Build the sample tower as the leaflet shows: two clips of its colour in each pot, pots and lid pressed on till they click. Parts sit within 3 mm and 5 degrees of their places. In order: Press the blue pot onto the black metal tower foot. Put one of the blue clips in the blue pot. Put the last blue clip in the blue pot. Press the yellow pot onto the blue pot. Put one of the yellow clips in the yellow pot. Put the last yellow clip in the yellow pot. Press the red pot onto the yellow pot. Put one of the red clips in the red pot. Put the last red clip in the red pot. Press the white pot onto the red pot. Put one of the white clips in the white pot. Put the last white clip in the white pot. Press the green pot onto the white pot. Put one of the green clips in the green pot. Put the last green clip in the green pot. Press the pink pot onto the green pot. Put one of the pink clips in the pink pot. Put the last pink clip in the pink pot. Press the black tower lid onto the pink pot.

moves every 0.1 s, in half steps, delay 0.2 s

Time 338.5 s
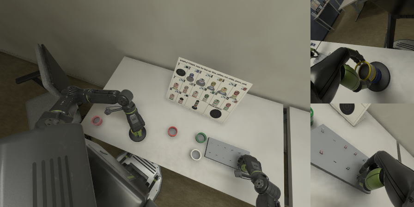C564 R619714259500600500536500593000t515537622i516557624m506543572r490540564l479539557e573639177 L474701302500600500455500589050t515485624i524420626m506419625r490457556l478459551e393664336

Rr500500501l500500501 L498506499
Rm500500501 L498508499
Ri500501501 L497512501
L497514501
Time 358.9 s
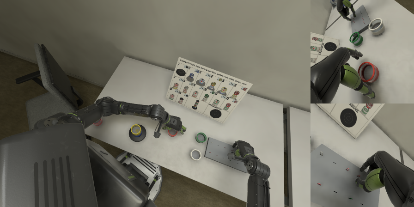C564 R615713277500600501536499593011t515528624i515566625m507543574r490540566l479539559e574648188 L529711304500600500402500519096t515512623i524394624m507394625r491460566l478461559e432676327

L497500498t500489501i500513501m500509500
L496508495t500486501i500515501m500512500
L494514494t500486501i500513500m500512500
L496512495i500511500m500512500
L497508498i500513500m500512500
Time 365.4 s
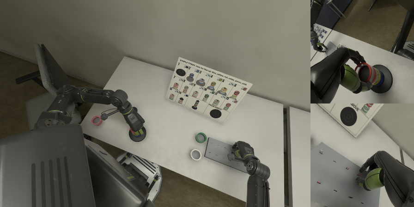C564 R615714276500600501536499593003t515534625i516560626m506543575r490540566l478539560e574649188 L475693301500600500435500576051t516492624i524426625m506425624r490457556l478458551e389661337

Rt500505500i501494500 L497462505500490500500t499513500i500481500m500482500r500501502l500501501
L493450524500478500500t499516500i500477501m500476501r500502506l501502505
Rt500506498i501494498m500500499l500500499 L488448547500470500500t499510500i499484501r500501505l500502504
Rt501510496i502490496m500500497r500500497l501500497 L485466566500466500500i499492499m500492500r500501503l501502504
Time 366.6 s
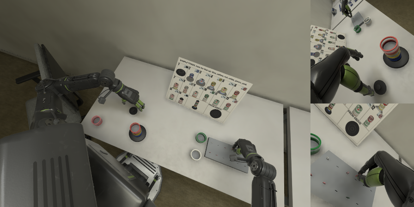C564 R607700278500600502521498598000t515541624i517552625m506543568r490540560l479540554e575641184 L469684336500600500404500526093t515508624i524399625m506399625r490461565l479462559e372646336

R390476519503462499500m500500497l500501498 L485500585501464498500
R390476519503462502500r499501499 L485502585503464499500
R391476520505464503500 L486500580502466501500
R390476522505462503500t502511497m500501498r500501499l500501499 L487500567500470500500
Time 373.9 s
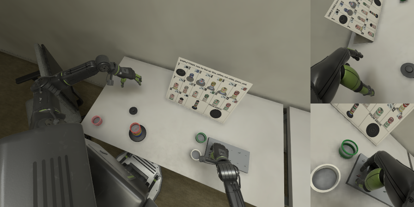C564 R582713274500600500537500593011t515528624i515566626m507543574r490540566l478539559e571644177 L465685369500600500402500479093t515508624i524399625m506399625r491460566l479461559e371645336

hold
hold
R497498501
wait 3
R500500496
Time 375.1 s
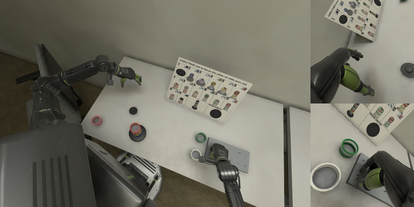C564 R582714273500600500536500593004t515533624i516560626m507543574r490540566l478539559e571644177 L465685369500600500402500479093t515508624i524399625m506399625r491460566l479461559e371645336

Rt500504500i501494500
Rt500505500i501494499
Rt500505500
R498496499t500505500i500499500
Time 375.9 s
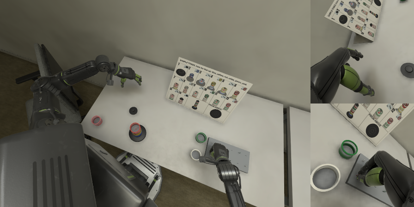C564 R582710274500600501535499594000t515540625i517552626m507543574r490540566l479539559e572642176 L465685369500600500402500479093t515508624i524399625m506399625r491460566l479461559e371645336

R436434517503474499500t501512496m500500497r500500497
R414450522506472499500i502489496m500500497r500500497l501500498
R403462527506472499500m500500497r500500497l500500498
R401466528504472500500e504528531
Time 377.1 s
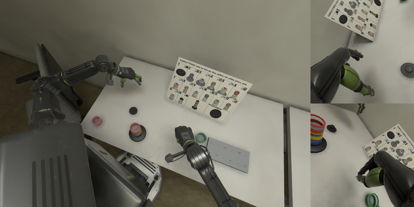C564 R525683291498600510475490596000t515540624i517550625m507544564r490541556l478541551e573657201 L464685369500600500402500479093t515508624i524399625m506399625r491460566l479461559e371645336

R402472526503472502500
R402474526503472502500
R401478528505472503500
R401482528505472503500
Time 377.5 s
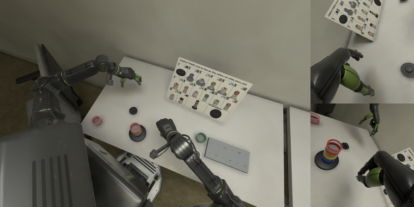C564 R504677298494599511455487589000t515540624i517550625m507545563r490543556l478542551e568663223 L464685369500600500402500479093t515508624i524399625m506399625r491460566l479461559e371645336

R399488527505472503500
R404490526505474503500
R422494520503478502500
R442496514503484502500t503512496
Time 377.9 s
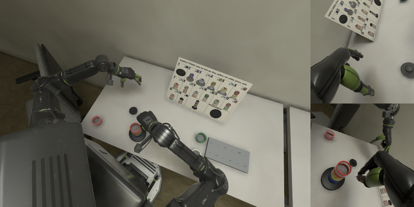C564 R482675305490599513438484577000t515540624i517550625m507545563r490543556l478542551e558667243 L464685369500600500402500479093t515508624i524399625m506399625r491460566l479461559e371645336

R468498506
hold
hold
hold
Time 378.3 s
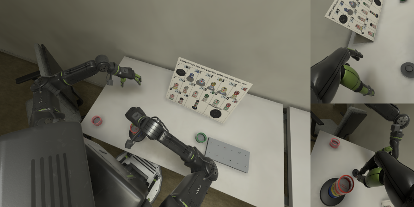C564 R473675307489598513433483572000t515540624i517550625m507545563r490543556l478542551e554667250 L464685369500600500402500479093t515508624i524399625m506399625r491460566l479461559e371645336

hold
hold
R502498497
hold
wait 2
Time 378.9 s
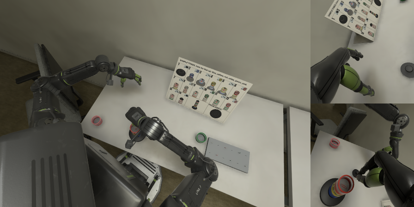C564 R474675307488598513433482572000t515540624i517550625m507545563r490543556l478542551e554667249 L464685369500600500402500479093t515508624i524399625m506399625r491460566l479461559e371645336

R503530488
R504560482
R503568483
R502560489t502509497i501492497
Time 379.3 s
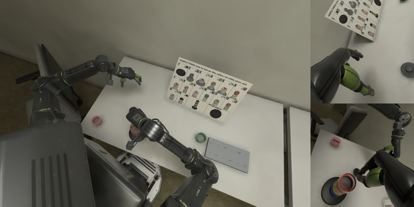C564 R474679306488598513433483572000t515540624i517550625m507545563r490543556l478542551e554669247 L464685369500600500402500479093t515508624i524399625m506399625r491460566l479461559e371645336

R500534496t501503499i500497499
Rt500499500i500501500
R501496498t500498500i500504501
R501490498t500496500i499506501
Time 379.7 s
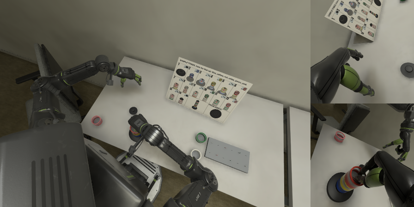C564 R474690304488598513433482572000t515538625i517550625m507545563r490543556l478542551e554674239 L464685369500600500402500479093t515508624i524399625m506399625r491460566l479461559e371645336

R502476497t500494499i498515501m500499505r500498504l501498502
R505462496500502500500t500497499i498510500m500498507r500499504l500499503
R528452493498508499500t500493500i499511499m500498507r500497504l501498506
R553448490497514498500t500496500r500499505
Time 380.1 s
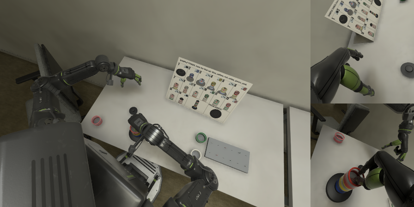C564 R475685304489598513434482573004t515532624i516559626m507544567r490542559l478540553e554672241 L464685369500600500402500479093t515508624i524399625m506399625r491460566l479461559e371645336

R578468487497516498500m500499503r500499505l500500503
R595492483495516497500i500501500m499500502r500500504l500500502
R603506481495518497500m499500502l500500502
R602506483497518498500m500501502r500500502
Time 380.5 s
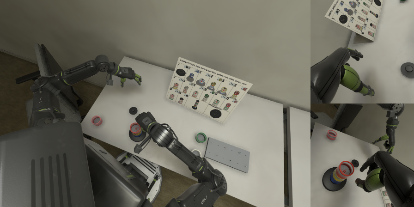C564 R491679302492599512442486580010t515529624i515565625m507543572r490540564l478540558e563666234 L464685369500600500402500479093t515508624i524399625m506399625r491460566l479461559e371645336

R601506485497518498500
R599506484495518497500
R601508485495518497500
R601506485497516498500
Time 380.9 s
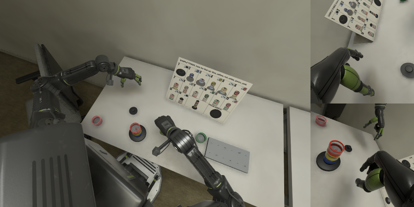C564 R510680299494599510452488587011t515528624i515565625m507543574r490540566l478539559e570662220 L464685369500600500402500479093t515508624i524399625m506399625r491460566l479461559e371645336

R602506483497516498500
R602506483495518497500
R604506484495518497500
R600506486497518498500
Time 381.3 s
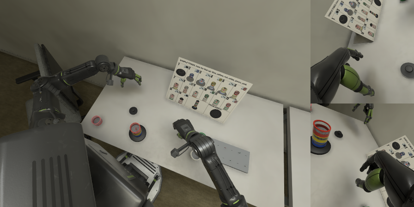C564 R533682295497600507463492593011t515528624i515565625m507544574r490540566l478540559e575654204 L464685369500600500402500479093t515508624i524399625m506399625r491460566l479461559e371645336

R600508486497518498500
R601508485495518497500
R601506485494518499500
R597504484496516500500
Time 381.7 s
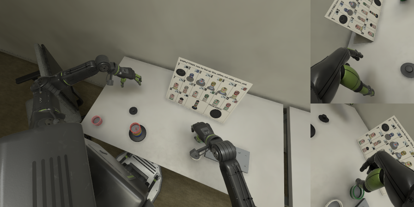C564 R556684292499600504476496597011t515528624i515565625m507544574r490540566l478540559e576647194 L464685369500600500402500479093t515508624i524399625m506399625r491460566l479461559e371645336

R581502487497514498500
R558504489497510498500
R529500495498506499500
hold
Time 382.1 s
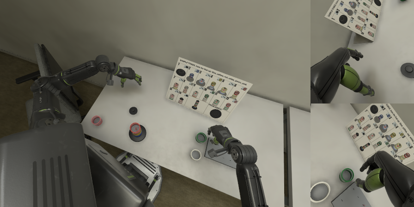C564 R575685289499600501488499599011t515528624i515565625m507544574r490540566l478540559e576643190 L465685369500600500402500479093t515508624i524399625m506399625r491460566l479461559e371645336

hold
hold
hold
hold
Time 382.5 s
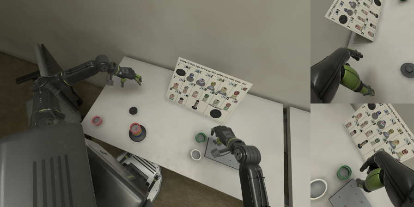C564 R578685288500600500489500599011t515528624i515565625m507544574r490540566l478540559e577643189 L464685369500600500402500479093t515508624i524399625m506399625r491460566l479461559e371645336

hold
R497498501
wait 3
B498497503
B494487512
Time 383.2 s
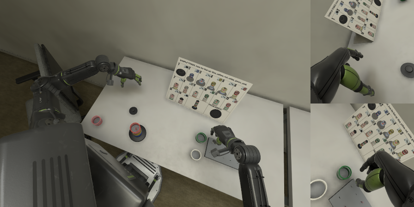C564 R577685289500600500489500599011t515528624i515565625m507544574r490540566l478540559e577643190 L464685369500600500402500479093t515508624i524399625m506399625r491460566l479461559e371645336

B488474524
B483461536
B479452544
B477448548
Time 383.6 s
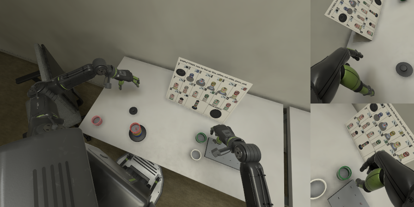C564 R578685288500600500483500598011t515528624i515565625m507544574r490540566l478540559e585642188 L460686361500600500404500472093t515508624i524399625m506399625r491460566l479461559e370645320

B477447549
R498500503 B479451545
B482458539
B486469530
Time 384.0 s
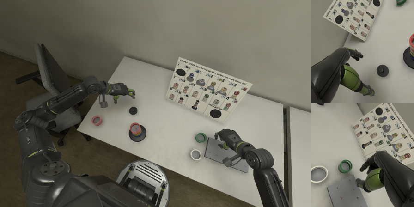C564 R584685283499600500469499595011t515528624i515565625m507544574r490540566l478540559e603643187 L457685338500600501409500458093t515508624i524399625m506399625r491460566l479461559e372645287

B492482518
hold
hold
hold
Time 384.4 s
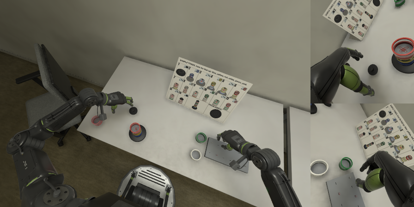C564 R586685282499600500463499593011t515528624i515565625m507544574r490540566l478540559e611643188 L455685329500600501412500453093t515508624i524399625m506399625r491460566l479461559e374645273

L501498498
hold
hold
hold
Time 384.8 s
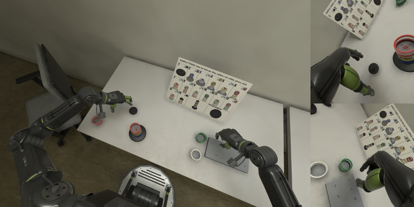C564 R585685283500600500463500593011t515528624i515565625m507544574r490540566l478540559e611643188 L455685330500600500412500453093t515508624i524399625m506399625r491460566l479461559e374645273

hold
hold
hold
L531502496500504500500t500505499i500495499m500494500
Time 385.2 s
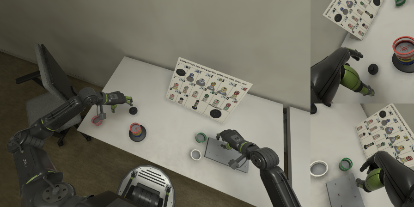C564 R585685283500600500463500593011t515528624i515565625m507544574r490540566l478540559e611643188 L455685330500600500412500453093t515508624i524399625m506399625r491460566l479461559e374645273

L566506492500508500500
L593508489500512500500m500496500
L605510490500514500500
L608510489500514500500
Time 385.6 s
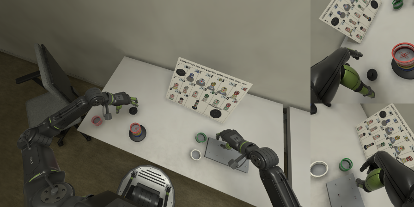C564 R585685283500600500463500593011t515528624i515565625m507544574r490540566l478540559e611643188 L464686329500600500410500457096t515512623i524394624m506394625r491460566l479461559e379649277

L609510487500514500500
L607510483501514498500
L605510478501514498500
L604510472501514498500
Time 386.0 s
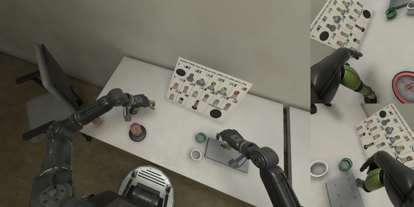C564 R585685283500600500463500593011t515528624i515565625m507544574r490540566l478540559e611643188 L489689327500600500406500467096t515512623i524394624m506394625r491460566l479461559e397657286

L601512466501512498500
L599512458500514500500
L596512451500514500500
L592512442501514498500
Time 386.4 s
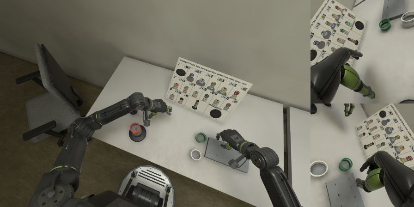C564 R585685283500600500463500593011t515528624i515565625m507544574r490540566l478540559e611643188 L512692320500600500403500477096t515512623i524394624m506394625r491460566l479461559e416662291

L585512435501514498500
L577510428501514498500
L573512420501514498500
L569512415500514500500
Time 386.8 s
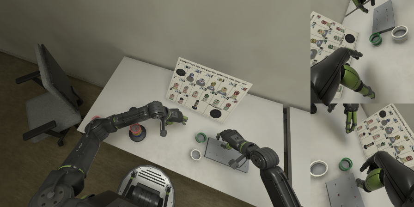C564 R586685283500600500463500593011t515528624i515565625m507544574r490540566l478540559e611643187 L532695306500600500401500488096t515512623i524394624m506394625r491460566l479461559e433664291

L565512413500514500500
L561512413500514500500
L562514411498514499500
L559528416499514497500
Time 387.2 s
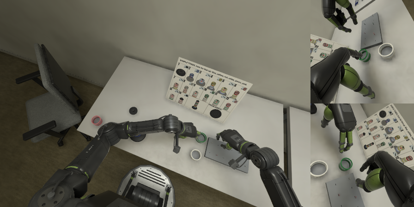C564 R585685283500600500463500593011t515528624i515565625m507544574r490540566l478540559e611643188 L549698285499600500400499500096t515512623i524394624m506394625r491460566l479461559e450668286

L551544425501512498500e546502479
L530552451500510500500e528492493
L512548481500506500500e511492502
L500530496e502496504
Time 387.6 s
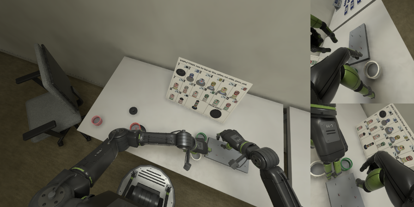C564 R586685283500600500463500593011t515528624i515565625m507544574r490540566l478540559e611643188 L560707270499600500400499510096t515512623i524394624m506394625r491460566l479461559e460668282

L497508501499502497500
hold
L498498499500500500500
hold
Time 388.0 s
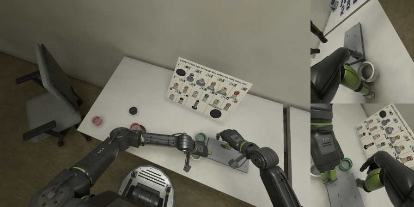C564 R585685283500600500463500593011t515528624i515565625m507544574r490540566l478540559e611643188 L560711269500600500401500511096t515512623i524394624m506394625r491460566l479461559e460668282

Lt500495501i500505501m500506499
L498506496t500488501i500512501m500512500
L497514493t500485501i500513501m500512500e502496501
L497514493t500487500i500511500m500513500e501490506
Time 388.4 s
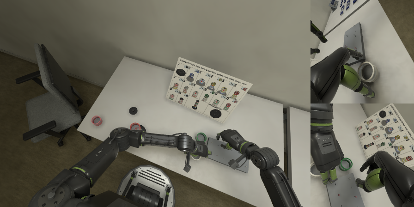C564 R585685283500600500463500593011t515528624i515565625m507544574r490540566l478540559e611643188 L560711269500600500401500511096t515509624i524398625m506398625r491460566l479461559e460668282

L498508499t500487500i500511500m500512500e503490507
L498504499t500487500i500511500m500512500e502496504
L498502499t500488500i500511500m500512500e502498501
L498500499t500496500i500504500m500505500
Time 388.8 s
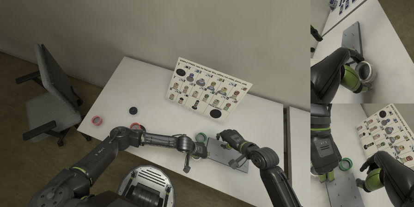C564 R585685283500600500463500593011t515528624i515565625m507544574r490540566l478540559e611643188 L560715268500600500401500511058t515489624i524416626m506416625r491460566l479461559e460667283

L496496500t500495500i500502500
L493468500500502500500t501477496i499509498m500509497r500500498l500500498
L489434503500506500500t503462490i498518497m499517495r500500497l501500497
L470416510500508500500t504458487i498520496m499520494
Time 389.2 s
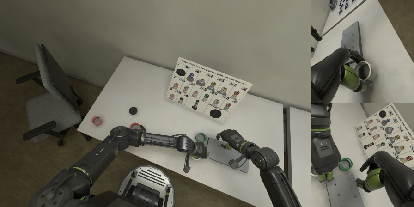C564 R585685283500600500463500593011t515528624i515565625m507544574r490540566l478540559e611643188 L560714268500600500401500512053t515487625i524419626m506419626r491460566l479461559e460666283

L447412517500510500500t504458486i498523496m500523494r500500497l501499497
L426424525500510500500r500500497
L413440531500510500500l500500498
L407450532498510499500t503462488i498521496m500521494r499500497l500500498
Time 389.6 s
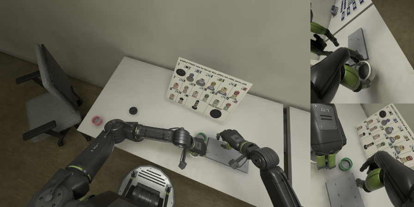C564 R585685283499600500463500593011t515528624i515565625m507544574r490540566l478540559e611643188 L550695273500600501402500519049t515484624i524420625m506420625r491460561l479460555e452659292

L405452533500510500500t502467491i498518497m500518495l500500498e417486520
L404454535499510502500t502472493i498515498m500515496r500499497l500499498
L402454533499510502500t501475495i498513498m500514497r500499498l500499498
L405454533499510502500t501478495i498512498m500512497
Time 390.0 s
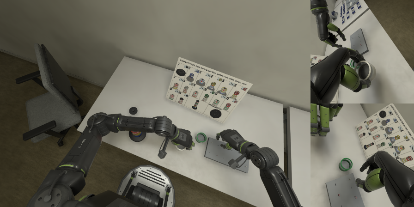C564 R585685283499600500463500593011t515528624i515565625m507544574r490540566l478540559e611643188 L532686279501600501403501525050t515485624i525420625m507420625r490460558l479460553e438656296

L404454535499510502500t501479496r500499499l500499499
L401458535500510500500t501477496
L401462535500510500500t502469493i498515498m499516496r500498499
L398468536499510502500t503463490i498517497m499518495
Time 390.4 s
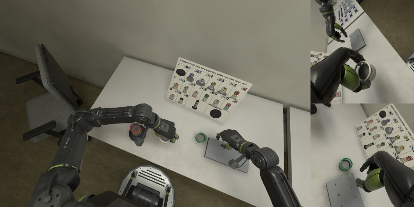C564 R585685283499600500463500593011t515528624i515565625m507544574r490540566l478540559e611643188 L512677287500600500405500532050t515486624i524421625m507420625r490459557l478459551e419651298

L398474536499510502500t503461489i498519497m500519495
L398482536500510500500
L398486536500510500500t503462489
L413492531499508502500t503464490i498518497m500518495
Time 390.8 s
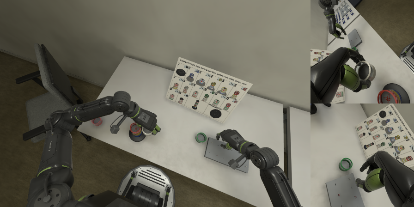C564 R585685283499600500463500593011t515528624i515565625m507544574r490540566l478540559e611643187 L491670296500600500408500538050t515485624i524421625m506420625r490457556l478458551e401646294

L436496524499506502500t503466491i498517497m500517496
L467500512t503468492i498516497m500516496
Lt503470493i498515498m500515497
Lt503471494i498514498
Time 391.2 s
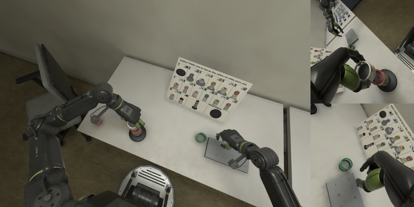C564 R585685283500600500463500593011t515528624i515565625m507544574r490540566l478540559e611643188 L474669302500600500410500543050t515485624i525421625m506420625r490457556l478458551e387642287

Lt502472494m500514497
L498502499t502473494i498513498
L498524499
L500546500
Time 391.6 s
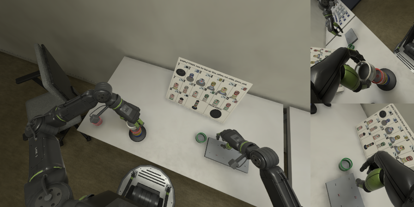C564 R585685283500600500463500593011t515528624i515565625m507544574r490540566l478540559e611643188 L474670302500600500410500543050t515485624i525421625m506420625r490457556l478458551e387642287

L500554500t502470493i498515498m500515496e496514491
L501548498e497510493
L499532497
L498516496
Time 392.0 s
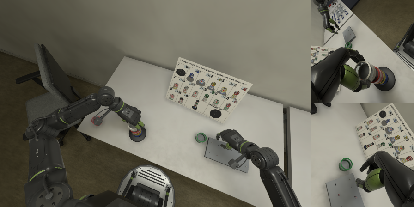C564 R585685283500600500463500593011t515528624i515565625m507544574r490540566l478540559e611643188 L474679303500600500410500543050t515485624i524421625m506420625r490457556l478458551e386644286

L498508499
L498508499
L498508499
L498508499
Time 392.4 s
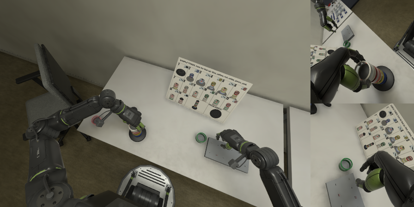C564 R585685283500600500463500593011t515528624i515565625m507544574r490540566l478540559e611643188 L474684302500600500410500543050t515485624i524420625m506420625r490457556l478458551e386646285

L498506499
L499506497
L498508499
L498510499
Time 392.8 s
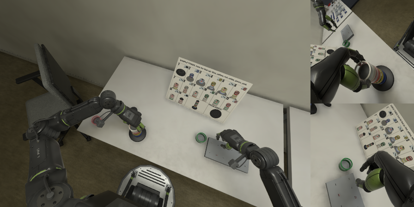C564 R585685283500600500463500593011t515528624i515565625m507544574r490540566l478540559e611643188 L474685302500600500410500543050t515485624i524421625m507420625r490457556l478458551e386646285

hold
hold
Lt503469492i497516497m500516496
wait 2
Lt503466492
Lt503466491i498516497
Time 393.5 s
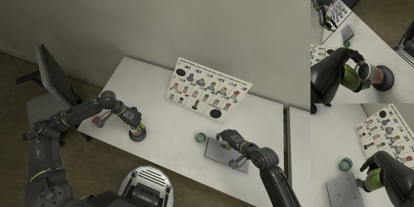C564 R585685283500600500463500593011t515528624i515565625m507544574r490540566l478540559e611643188 L474685302500600500410500543050t516486624i524421625m507421625r490457556l478458551e386646285

Lm500516496
R500500500500502500500t500495500i499504500 L498508499t502476495i498512498m500512497
R501512503500512500500 L498506499t500493500i499503500m500504500
R501524506500524500500i500504500 L498504499t500501500i500499500m500499500
R502532508500532500500 L498500499t500503500i500497500m500497500
R501538510500536500500 L498492499t500505500i500495500m500495500
